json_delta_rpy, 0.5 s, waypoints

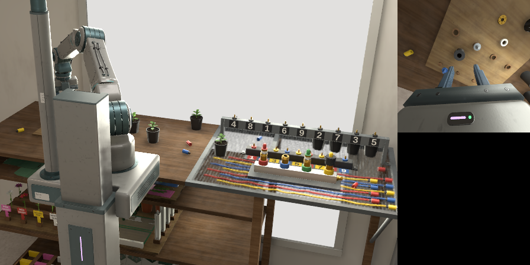R 548 439 120, 0 -1 -100, 59 -81 1, 47. Base. Camera -1425 -669 962, 89 22 -40, 26 -97 3

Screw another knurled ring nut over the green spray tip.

{"arm": {"position": {"x": 3.8, "y": 19.1, "z": -48.6}, "rotation": {"roll": 0.0, "pitch": 0.0, "yaw": 1.5}}}
